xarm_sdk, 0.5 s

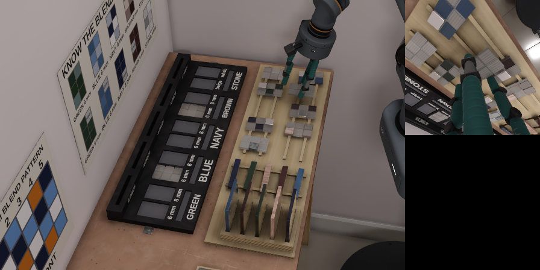R 336 -296 72, 24 -6 -97, -93 25 -25, 57. Base. Camera 562 1156 1309, 3 -71 -70, -100 2 -6
arm.set_servo_cartesian([336.3, -295.8, 71.8, -165.3, 0.1, -105.1])
arm.set_gripper_position(376)
base.move(0.0, 0.0, 0.0)

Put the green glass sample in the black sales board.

arm.set_servo_cartesian([425.0, -216.3, 73.0, -165.4, -0.1, -105.5])
arm.set_gripper_position(356)
base.move(-0.1, 0.2, 0.0)
